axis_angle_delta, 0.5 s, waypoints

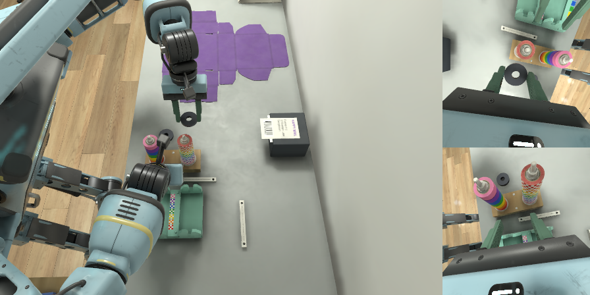R 423 -30 116, 0 58 -81, 100 0 0, 58. L 483 104 168, 0 -25 -97, -100 0 0, 46. Base. Camera 574 -431 882, 0 52 -85, 100 -1 -1

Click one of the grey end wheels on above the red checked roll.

right position: 0.0 0.0 0.0; rotation: -0.27 0.55 0.79 0.4
left position: -1.2 -1.0 0.8; rotation: -0.31 0.94 -0.16 0.2; gripper: 3.4
base: 0.0 0.0 0.0
